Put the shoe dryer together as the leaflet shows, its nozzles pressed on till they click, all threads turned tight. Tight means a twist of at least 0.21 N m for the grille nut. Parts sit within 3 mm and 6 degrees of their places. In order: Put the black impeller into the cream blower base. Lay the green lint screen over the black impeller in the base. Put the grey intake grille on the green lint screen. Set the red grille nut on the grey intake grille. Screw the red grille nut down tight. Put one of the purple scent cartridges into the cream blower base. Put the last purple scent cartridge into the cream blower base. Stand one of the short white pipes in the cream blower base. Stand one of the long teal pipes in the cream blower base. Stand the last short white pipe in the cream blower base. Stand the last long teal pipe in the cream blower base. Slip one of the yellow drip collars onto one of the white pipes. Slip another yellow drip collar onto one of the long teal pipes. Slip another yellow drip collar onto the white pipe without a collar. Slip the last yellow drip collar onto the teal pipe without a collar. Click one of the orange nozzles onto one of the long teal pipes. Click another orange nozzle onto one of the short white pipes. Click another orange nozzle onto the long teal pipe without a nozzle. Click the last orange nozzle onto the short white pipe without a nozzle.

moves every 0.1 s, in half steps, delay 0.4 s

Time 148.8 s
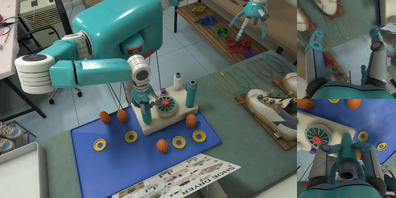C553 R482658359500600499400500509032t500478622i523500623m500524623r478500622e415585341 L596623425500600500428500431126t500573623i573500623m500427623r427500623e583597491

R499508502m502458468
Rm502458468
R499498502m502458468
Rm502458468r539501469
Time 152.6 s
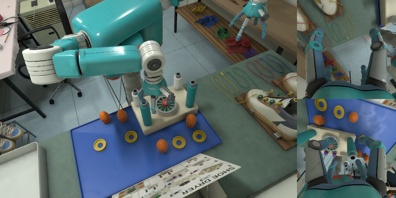C553 R497641350500600499402500518077t500454623i545500623m500545623r455500623e422580344 L596623425500600500428500431126t500573623i573500623m500427623r427500623e583597491

R534586479498508499500
R525588484
R517592489500504500500
R513592493
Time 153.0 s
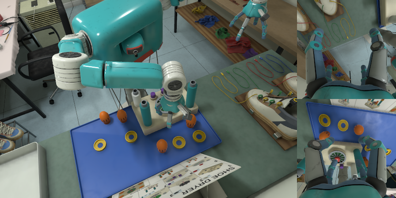C553 R510654342500600500404500529077t500454623i545500623m500545623r455500623e437588345 L596623425500600500428500431126t500573623i573500623m500427623r427500623e583596491

R509594496498502499500
R505592498499502497500
R503578499
R500560500
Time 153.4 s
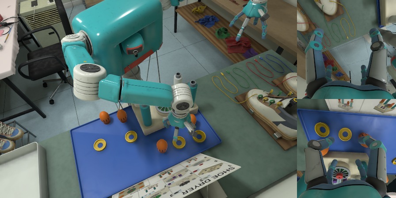C553 R516675339500600500405500532077t500454623i545500623m500545623r455500623e445600344 L596623425500600500428500431126t500573623i573500623m500427623r427500623e583596491

R499530502
R497506501
hold
hold
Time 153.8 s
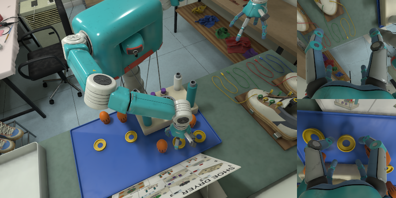C553 R517696338501600500406501534077t500454623i545500623m500545623r455500623e450614345 L596623425500600500428500431126t500573623i573500623m500427623r427500623e583596491

R501512503t500505500i496500500m500496500r504500500
R503528504i495500500m500495500r505500500
R501532503t500505500i495500500m500495500r505500500
R497524501t500505500i495500500m500495500r505500500e509510505
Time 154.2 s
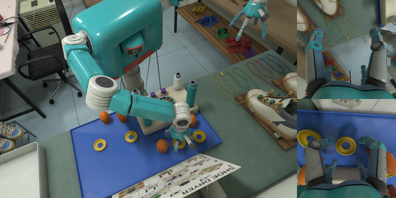C553 R517697338501600500406501534077t500454623i545500623m500545623r455500623e450615344 L596623425500600500428500431126t500573623i573500623m500427623r427500623e583596491

R497512501t500505500i495500500m500495500r505500500e507504504
R499500502500500500500t500504500i495500500m500495500r505500500
R499498502t500504500i495500500m500495500r505500500
Rt500504500i495500500m500495500r505500500
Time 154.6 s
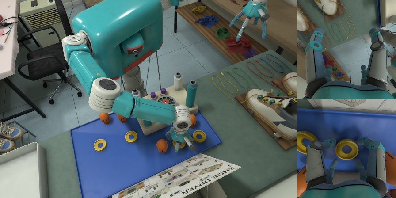C553 R518703338501600500406501534068t500459623i541500623m500541623r459500623e451618345 L596623425500600500428500431126t500573623i573500623m500427623r427500623e583597491

Rt500504500i495500500m500495500r505500500
Rt500500501i498500500m500499500r501500500
Rt500504499i493500498m500493498r506500498
R497492501t500508498i488500497m500488497r511500497
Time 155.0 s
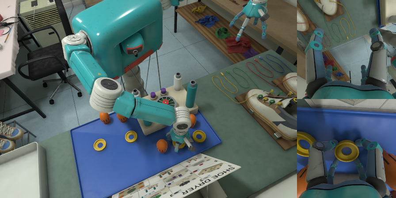C553 R518704338501600500406501534056t500465623i535500624m500535623r465500623e452619346 L596623425500600500428500431126t500573623i573500623m500427623r427500623e583596491

R499466502t500510497i485500496m500486496r514500496
R500436504
R500412509
R500400513
R500396521
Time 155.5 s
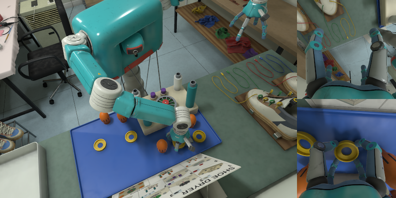C553 R517703338501600500406501534055t500466623i534500623m500534623r466500623e452619346 L596623425500600500428500431126t500573623i573500623m500427623r427500623e583596491

R501398528
R502402535
R503404545
R503410554
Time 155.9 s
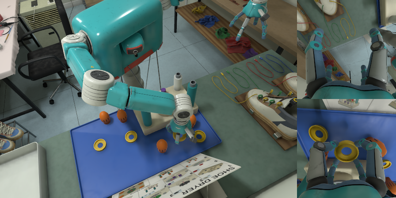C553 R518684340501600500406501534054t500466623i534500623m500534623r466500623e449608345 L596623425500600500428500431126t500573623i573500623m500427623r427500623e583596492

R504416561
R505424571
R506430578e511452531
R506438587
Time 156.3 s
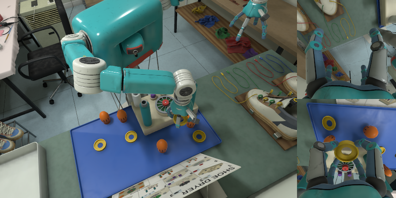C553 R518661350501600500406501533054t500466623i534500623m500534623r466500623e446592347 L596623425500600500428500431126t500573623i573500623m500427623r427500623e583596491

R506448591
R506456594
R507464597
R507476601
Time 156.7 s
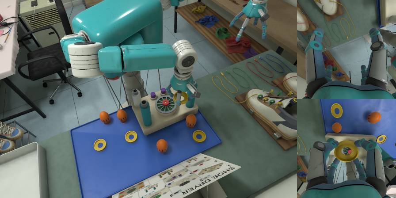C553 R520646367501600500406501533054t500466623i534500623m500534623r466500623e448582354 L596623425500600500428500431126t500573623i573500623m500427623r427500623e583597491

R507488601500502500500
R505512596
R506536587502500501500
R505564566
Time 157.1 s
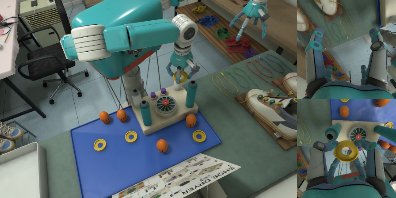C553 R521639386501600500406501533054t500466623i534500623m500534623r466500623e452577359 L596623425500600500428500431126t500573623i573500623m500427623r427500623e583597491

R503580545
R500576525
R499560511e519520508
R498534504e508510502
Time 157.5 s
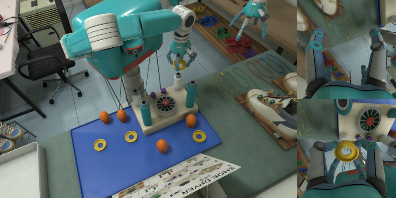C553 R522644406500600500406500534054t500466623i534500623m500534623r466500623e460576368 L596623425500600500428500431126t500573623i573500623m500427623r427500623e583597491

R497510501
hold
hold
hold
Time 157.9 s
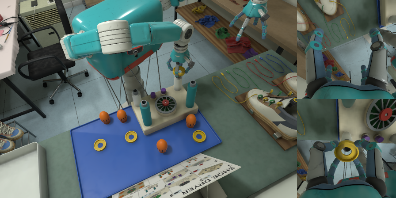C553 R523660410500600500406500534054t500466623i534500623m500534623r466500623e467582371 L596623425500600500428500431126t500573623i573500623m500427623r427500623e583597491

R498500504
R495504504
R495506504
R499508502
R499512502
R497512501
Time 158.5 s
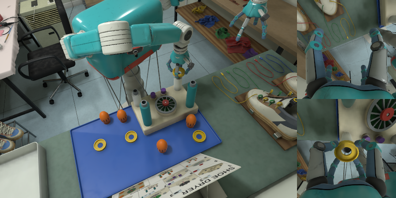C553 R523661410500600500406500534054t500466623i534500623m500534623r466500623e467582371 L596623425500600500428500431126t500573623i573500623m500427623r427500623e583597491

R497508501
hold
hold
R498498499
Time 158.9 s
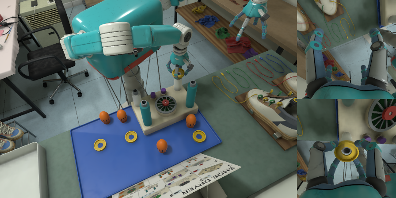C553 R523663411500600500406500534054t500466623i534500623m500534623r466500623e467583371 L596623425500600500428500431126t500573623i573500623m500427623r427500623e583596491

R498492499
R498494499500500500500
R500498500
R499504502
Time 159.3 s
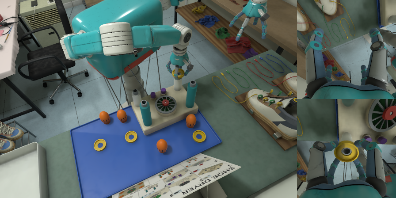C553 R522664411500600500406500534054t500466623i534500623m500534623r466500623e468583371 L596623425500600500428500431126t500573623i573500623m500427623r427500623e583597491

R499508502
hold
hold
hold
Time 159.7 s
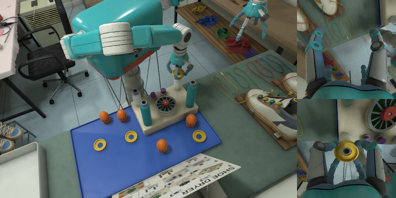C553 R522663410500600500406500534054t500466623i534500623m500534623r466500623e467583371 L596623425500600500428500431126t500573623i573500623m500427623r427500623e583597491

R497510501
R497522501
R499516502
hold
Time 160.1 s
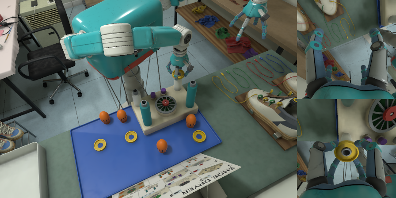C553 R522665411500600500406500534054t500466623i534500623m500534623r466500623e468584371 L596623425500600500428500431126t500573623i573500623m500427623r427500623e583597491

hold
hold
Rt500507498i490499497m500490498r510499498
R497498501t500502499i496500499m500497499r503500499
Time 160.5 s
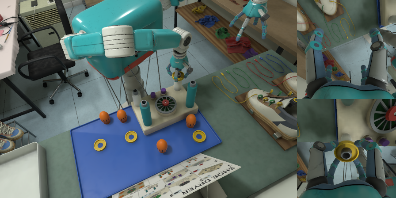C553 R523667410500600500406500534054t500466623i534500623m500534623r466500623e468585371 L596623425500600500428500431126t500573623i573500623m500427623r427500623e583597491

Rt500499500i501500500m500501500r499500500
R499498502t500498500i502500500m500502500r498500500
Rt500497500i503500500m500503500r497500500
R497492501t500496500i504500500m500504500r496500500
R492468494t500491500i510500500m500509500r491500500
R483440484
R466426470i506500500m500506500
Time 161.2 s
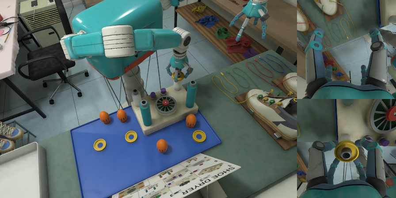C553 R522667411500600500406500534058t500464623i536500623m500536623r464500623e468585371 L596623425500600500428500431126t500573623i573500623m500427623r427500623e583597491

R449426455r497500500
R440434443
R434446437
R429454433
